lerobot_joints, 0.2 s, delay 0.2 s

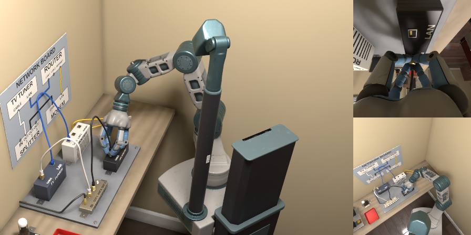R joints 28 -69 17 113 -48 38 -100, 322 300 90, -38 44 -81, -91 -3 41, 14, tips 0 -16 157, 17 0 158, 0 17 157, -15 0 157. Torso joints 552. Base. Camera -910 912 1312, 64 -47 -61, -55 -83 7
{"j1.pos": 27.7, "j2.pos": -69.0, "j3.pos": 17.2, "j4.pos": 113.2, "j5.pos": -47.9, "j6.pos": 38.0, "j7.pos": -100.1, "grip.pos": 9, "thumb_x.pos": 0.0, "thumb_y.pos": -16.1, "thumb_z.pos": 157.1, "index_x.pos": 16.6, "index_y.pos": 0.0, "index_z.pos": 157.6, "middle_x.pos": 0.0, "middle_y.pos": 16.7, "middle_z.pos": 157.4, "ring_x.pos": -15.2, "ring_y.pos": 0.0, "ring_z.pos": 156.5, "t1.pos": 552.0, "forward.pos": 0.0, "left.pos": 0.0, "turn_left.pos": 0.0}

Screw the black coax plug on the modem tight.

{"j1.pos": 26.8, "j2.pos": -92.3, "j3.pos": -6.5, "j4.pos": 138.7, "j5.pos": -9.6, "j6.pos": 13.5, "j7.pos": -56.4, "grip.pos": 0, "thumb_x.pos": 0.0, "thumb_y.pos": 0.0, "thumb_z.pos": 149.1, "index_x.pos": -8.4, "index_y.pos": 0.0, "index_z.pos": 142.6, "middle_x.pos": 0.0, "middle_y.pos": -7.3, "middle_z.pos": 143.4, "ring_x.pos": 4.8, "ring_y.pos": 0.0, "ring_z.pos": 144.4, "t1.pos": 552.0, "forward.pos": 0.0, "left.pos": 0.0, "turn_left.pos": 0.0}
